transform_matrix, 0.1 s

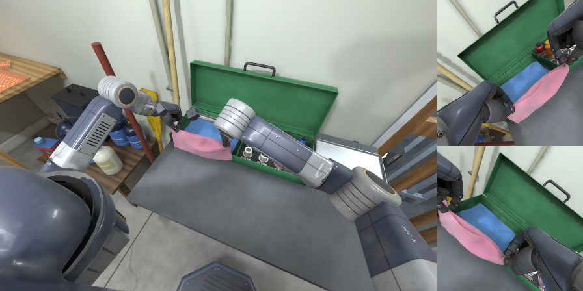R 484 159 129, -2 10 -99, 99 15 -1, 0, tips 14 37 124, 17 52 125, 7 45 64, -11 43 56, -22 42 51. L 470 344 129, -3 -12 -99, -99 16 1, 0, tips 16 -50 123, 15 -64 125, 6 -45 63, -10 -43 56, -22 -42 51. Base. Head 22 50. Camera 105 31 588, 59 24 -77, 38 -93 0
right matrix: -0.146 0.989 -0.023 0.484 0.984 0.148 0.102 0.159 0.104 -0.008 -0.995 0.129; gripper: 0.000; thumb: 0.014 0.037 0.124; index: 0.017 0.052 0.125; middle: 0.007 0.045 0.064; ring: -0.011 0.043 0.056; little: -0.022 0.042 0.051
left matrix: -0.155 -0.987 -0.029 0.470 -0.981 0.158 -0.116 0.344 0.119 0.010 -0.993 0.129; gripper: 0.000; thumb: 0.016 -0.050 0.123; index: 0.015 -0.064 0.125; middle: 0.006 -0.045 0.063; ring: -0.010 -0.043 0.056; little: -0.022 -0.042 0.051
base: 0.000 0.000 0.000
head: 0.385 0.872

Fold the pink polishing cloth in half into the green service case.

right matrix: -0.156 0.988 -0.017 0.516 0.982 0.157 0.104 0.162 0.105 0.000 -0.994 0.120; thumb: 0.016 0.049 0.120; index: 0.019 0.042 0.121
left matrix: -0.156 -0.987 -0.025 0.502 -0.982 0.157 -0.105 0.348 0.108 0.008 -0.994 0.120; thumb: 0.017 -0.063 0.117; index: 0.018 -0.047 0.119; little: -0.021 -0.041 0.052
